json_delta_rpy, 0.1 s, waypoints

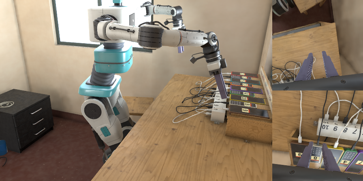R 605 -285 143, 37 -9 -93, 24 97 0, 30. L 435 307 213, 18 0 -98, 33 94 6, 30. Base. Camera 338 -1314 557, -12 92 -37, 99 13 0

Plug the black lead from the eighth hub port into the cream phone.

{"right": {"position": {"x": -95.7, "y": -11.7, "z": 55.4}, "rotation": {"roll": -1.0, "pitch": -2.3, "yaw": 2.5}}, "left": {"position": {"x": 0.7, "y": -0.7, "z": 0.1}, "rotation": {"roll": -0.3, "pitch": -0.5, "yaw": 0.3}}, "base": {"forward": -0.1, "left": 0.0, "turn_left": 0.0}}
